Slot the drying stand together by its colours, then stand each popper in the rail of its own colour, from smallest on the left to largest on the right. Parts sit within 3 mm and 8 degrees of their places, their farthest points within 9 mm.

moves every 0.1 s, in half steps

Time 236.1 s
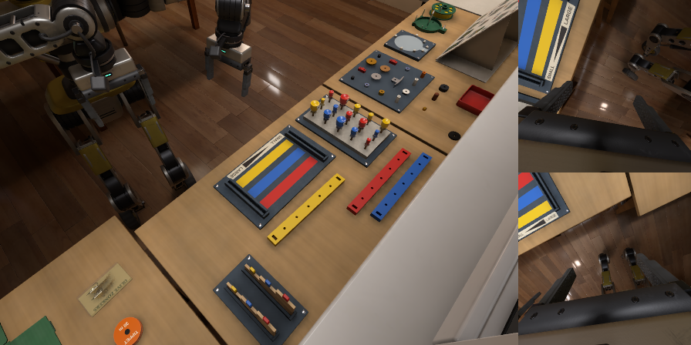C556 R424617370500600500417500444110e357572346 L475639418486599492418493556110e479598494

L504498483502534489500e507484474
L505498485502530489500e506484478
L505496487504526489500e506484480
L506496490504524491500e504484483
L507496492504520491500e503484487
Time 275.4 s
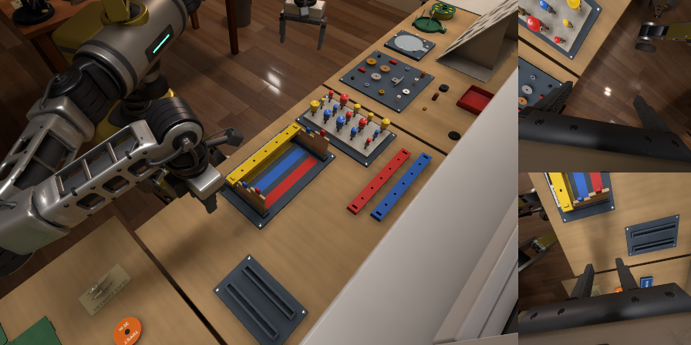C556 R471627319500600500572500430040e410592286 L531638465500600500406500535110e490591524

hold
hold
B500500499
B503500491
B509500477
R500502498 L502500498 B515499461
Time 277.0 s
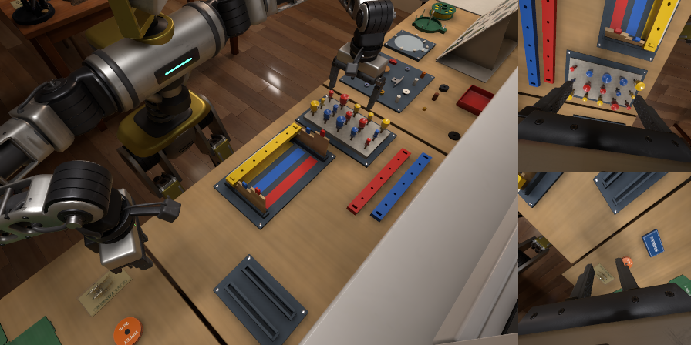C556 R447628293500600500538500408040e378592287 L560638404500600500427500569110e546591474

hold
hold
hold
L511512485
L526524468500500498460
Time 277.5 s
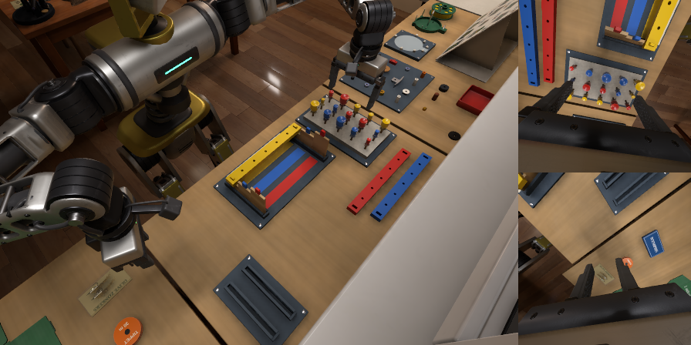C556 R448627294500600500539500408040e379592287 L560639403500600500427500569110e546591474

L542538448498500498460
L555550431497502497460
L561556423497502497474
L561556423497500497500e523510419
L561556423495500497500e519512416
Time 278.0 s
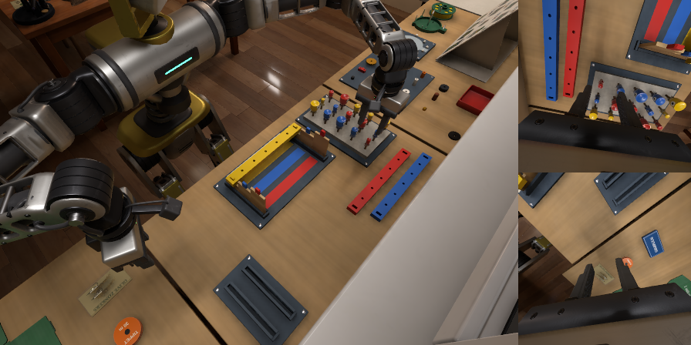C556 R448627294500600500539500408040e379592287 L575652385502600498428503569045e553592455

L561556423495502495500e514516413
L558556428
L552552436497500497500
L540542450497500497500
L533528462
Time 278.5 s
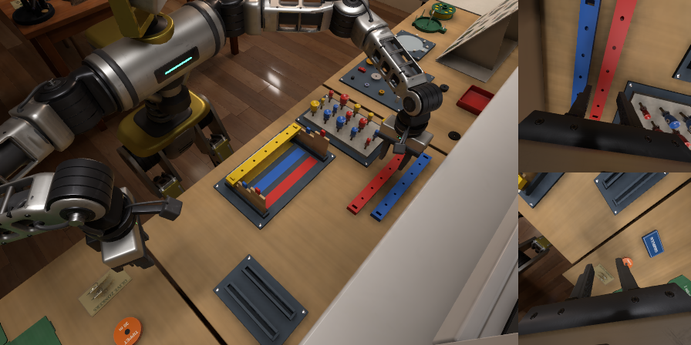C556 R448627293500600500539500408040e379592287 L590666368504600496428506570045e555599433

L541514460
L547506453
L533510464
L517512482
L507510496
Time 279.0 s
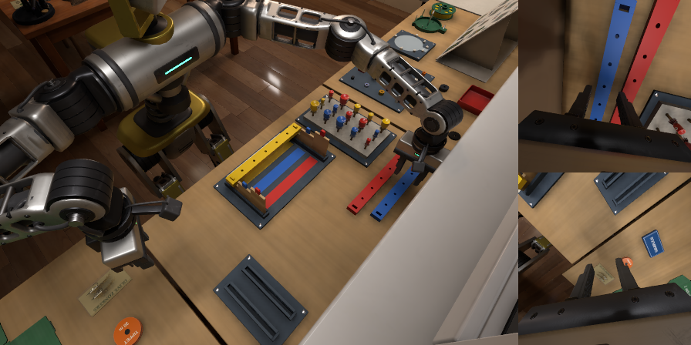C556 R448627293500600500539500408040e379592287 L598669359505600495428506569045e551603417

hold
hold
hold
hold
L502516498
L501534496
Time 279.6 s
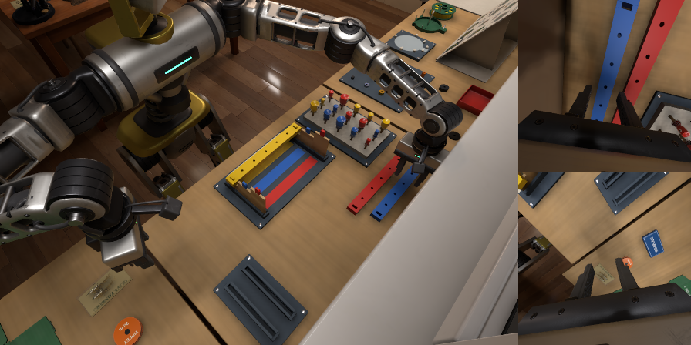C556 R448627294500600500539500408040e379592287 L599672359505600495428507569045e551604416

L499542496
L500536500
L498520500
L500506498
hold
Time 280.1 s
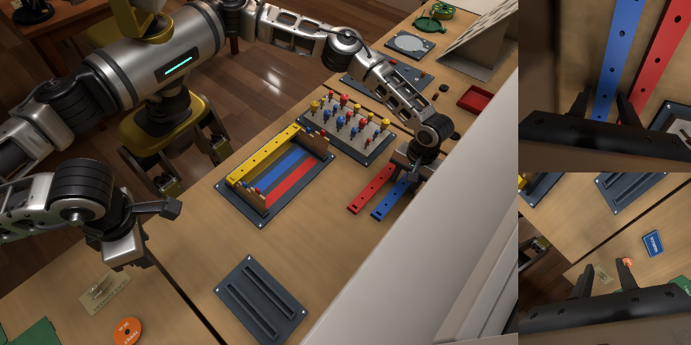C556 R448627294500600500539500408040e379592287 L599679358505600495428507569045e549609414

hold
L500500502500500500471
hold
L500500500
hold
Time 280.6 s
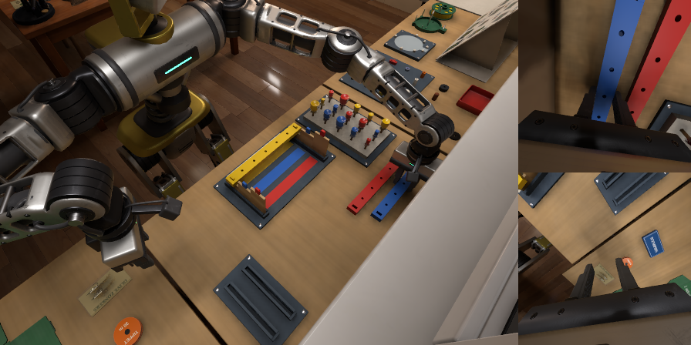C556 R448627294500600500539500408040e379592287 L599679358505600495428507570030e549609414

hold
hold
L498480500
L495458505e511468524
L483450518
L466458534
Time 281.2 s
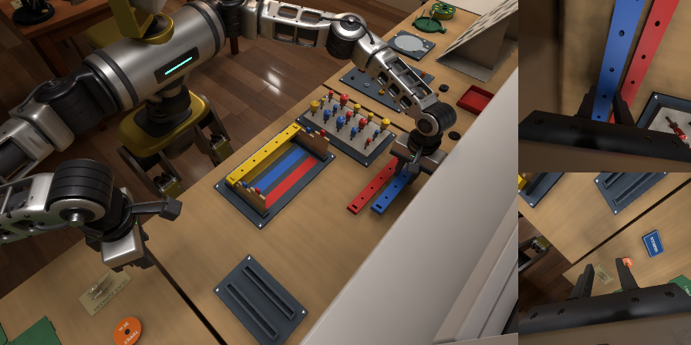C556 R448627293500600500539500408040e379592287 L596671361505600495429507570030e552603420

L459464540
L459466536
L450462523
L437458510
L417458504502500502500e501472531
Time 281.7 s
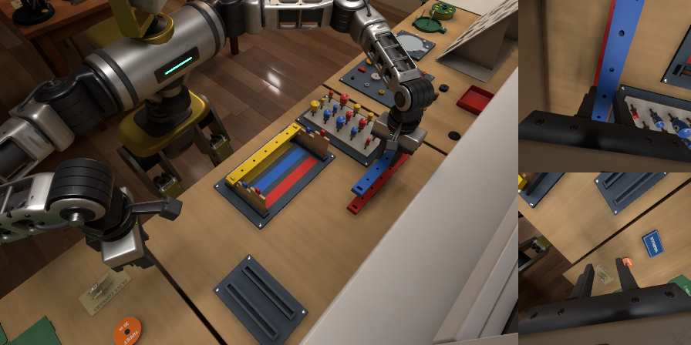C556 R448627294500600500539500408040e379592287 L581660367506600495428507569030e555596437

L402460503503500503500e498470529
L395462504
L393464505503500503500
L395464506
L393466505
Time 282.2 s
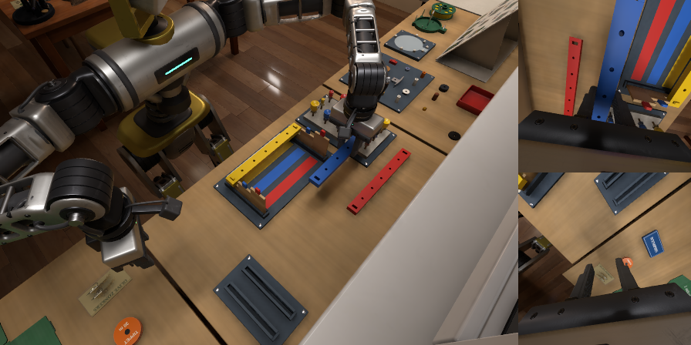C556 R448627294500600500539500408040e379592287 L552650369504600497428505569029e554590442

L392468503501500504500e497480488
L392470503503500503500e498476480
L394476503e496476470
L397484504503502503500
L399496506
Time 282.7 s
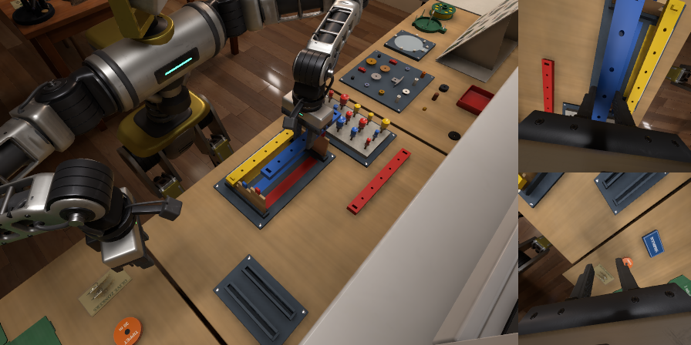C556 R448627294500600500539500408040e379592287 L526644370503600498428503570029e553584437

L407512504
L435532502500500502500
L466544501
L488542501
L498534500
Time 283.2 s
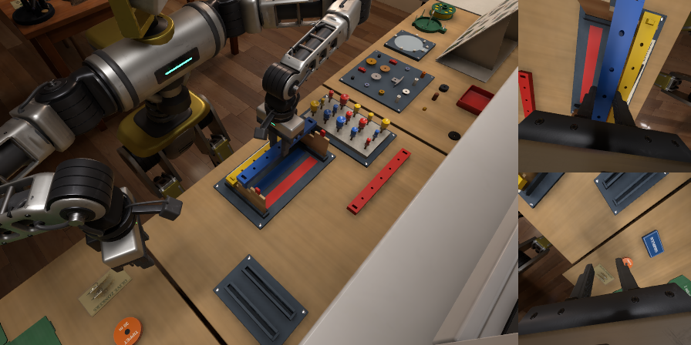C556 R448627294500600500539500408040e379592287 L511653370501600499428502570029e553587428

L500518500
hold
L500500500
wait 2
L500500500500500502500
L500498500497500503500
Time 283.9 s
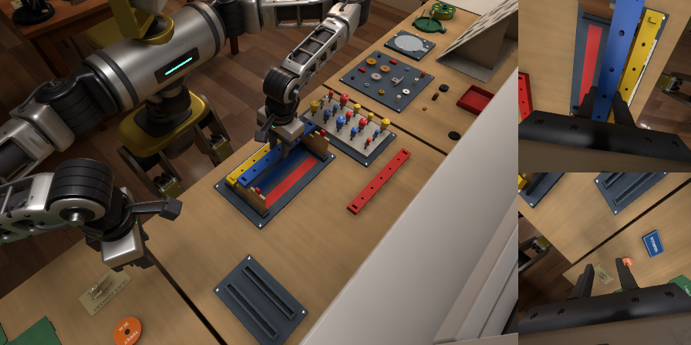C556 R448627294500600500539500408040e379592287 L511654370501600499428501570029e553589428

L500500500497500503500
L498506500
L500508500
hold
L502502502
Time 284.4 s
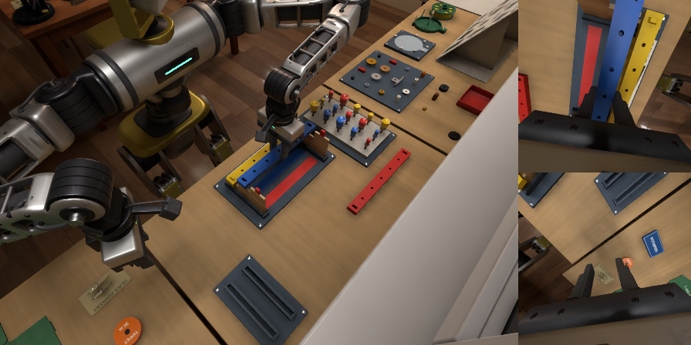C556 R448627294500600500539500408040e379592287 L511655370500600498428502570029e554589429

hold
hold
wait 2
L500502500
L500504500502500500500e499496494
L500506500e499496494
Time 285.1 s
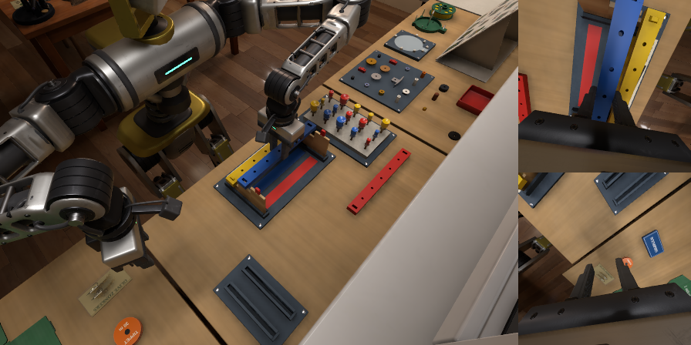C556 R448627294500600500539500408040e379592287 L511656370500600498429501570029e553589429

Le500498498
L500502500
hold
hold
L500504500
L500508500
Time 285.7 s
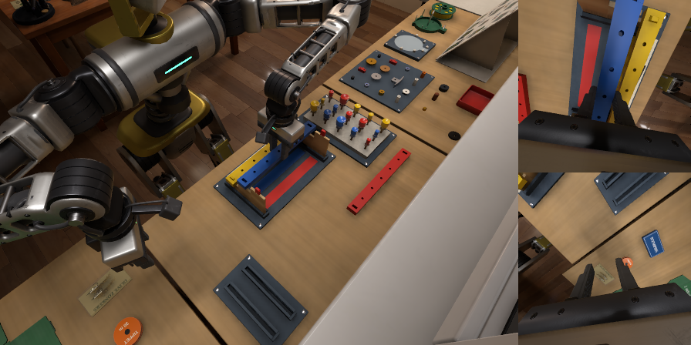C556 R448627294500600500539500408040e378591287 L511656371500600498429501570029e553589429

L500514500
L500514500
L502514500
L502514500
L502514500
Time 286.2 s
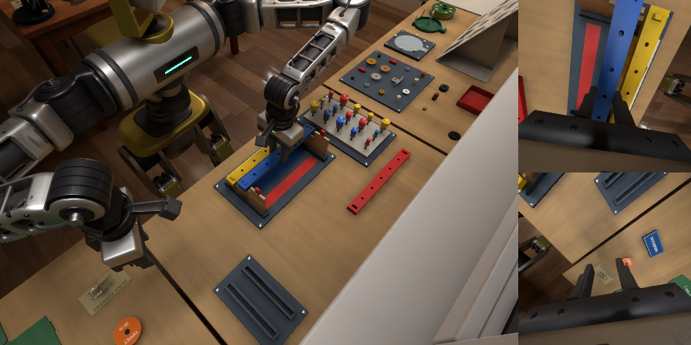C556 R448627294500600500539500408040e378591287 L511659370500600498428501570029e554591428

L502514500
L502514500
L502512502
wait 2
L505510503
L507510505
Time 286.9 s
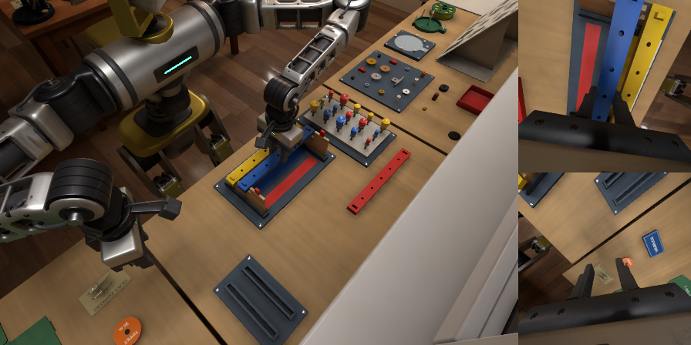C556 R448627294500600500539500408040e378591287 L511660370500600498429501570029e554591428

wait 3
L507510505
L508510507
hold
hold
L508510507
hold
hold
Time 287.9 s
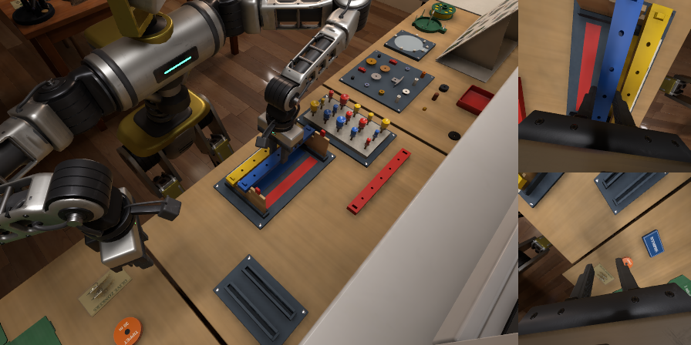C556 R448627293500600500539500408040e378591287 L511660370499600497429501570029e554592429

L505506505
L502502502502500500511
hold
hold
hold
hold
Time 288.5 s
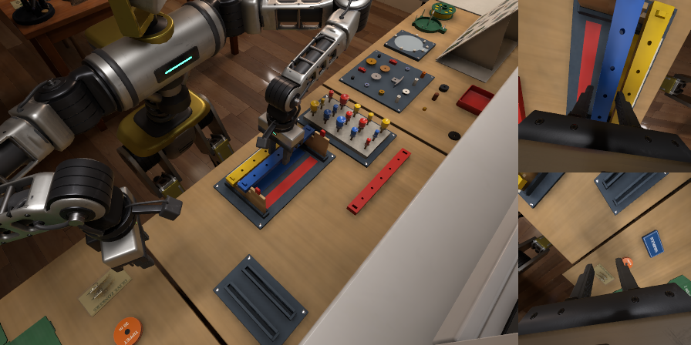C556 R448627294500600500539500408040e379591287 L511661371499600498429501570040e554592428

hold
L498478500
L502460500
L522460497
L548472494500500500505
